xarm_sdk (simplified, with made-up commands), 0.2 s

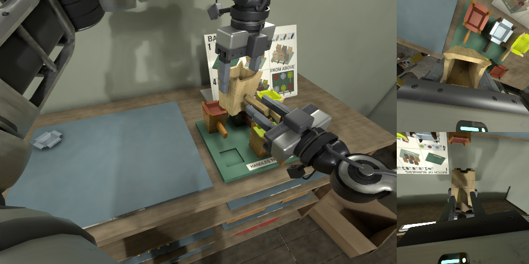R 462 61 1096, 56 83 -1, -80 54 -27, 34. L 505 127 1115, 0 0 -100, 83 -55 0, 71. Base. Head 26 45. Camera 113 36 1339, 63 32 -71, 45 -90 0
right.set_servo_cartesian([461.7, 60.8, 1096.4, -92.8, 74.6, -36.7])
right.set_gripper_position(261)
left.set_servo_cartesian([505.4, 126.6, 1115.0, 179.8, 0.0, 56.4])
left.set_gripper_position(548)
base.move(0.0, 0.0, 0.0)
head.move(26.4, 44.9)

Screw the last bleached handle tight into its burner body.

right.set_servo_cartesian([461.5, 61.0, 1096.6, -91.7, 51.8, -35.3])
right.set_gripper_position(0)
left.set_servo_cartesian([505.2, 126.8, 1115.6, 179.8, 0.1, 56.4])
left.set_gripper_position(472)
